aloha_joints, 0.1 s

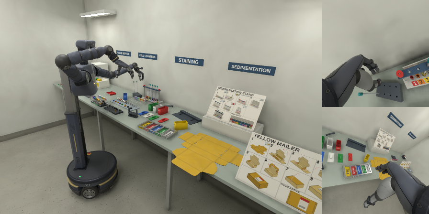R joints 9 120 21 118 109 -69 37, 425 -332 496, 0 0 -100, 100 0 0, 96, tips 15 -12 123, 21 106 124, 4 106 125, -13 107 122, -28 104 102. L joints 48 57 -17 68 33 -83 36, 583 633 262, 0 -2 -100, -66 -75 1, 22, tips 15 -28 124, 24 -65 125, 6 -65 125, -10 -40 66, -21 -39 59. Torso joints 777. Base. Camera 512 -1730 777, 14 92 -36, 99 -14 2
[0.845, 1.002, -0.294, 1.195, 0.578, -1.447, 0.626, 0.23, 0.015, -0.028, 0.124, 0.024, -0.065, 0.125, 0.006, -0.065, 0.125, -0.010, -0.040, 0.066, -0.021, -0.039, 0.059, 0.154, 2.092, 0.361, 2.061, 1.906, -1.204, 0.643, 1.00, 0.015, -0.012, 0.123, 0.021, 0.106, 0.124, 0.004, 0.106, 0.125, -0.013, 0.107, 0.122, -0.028, 0.104, 0.102, 0.777, 0.000, 0.000, 0.000]

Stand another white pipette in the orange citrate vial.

[0.815, 1.070, -0.296, 1.159, 0.577, -1.433, 0.692, 0.23, 0.015, -0.027, 0.124, 0.024, -0.065, 0.125, 0.006, -0.064, 0.125, -0.010, -0.041, 0.065, -0.021, -0.039, 0.059, 0.155, 2.090, 0.359, 2.065, 1.902, -1.202, 0.645, 1.00, 0.015, -0.012, 0.123, 0.021, 0.106, 0.124, 0.004, 0.106, 0.125, -0.013, 0.107, 0.122, -0.028, 0.104, 0.102, 0.778, 0.000, 0.000, 0.000]
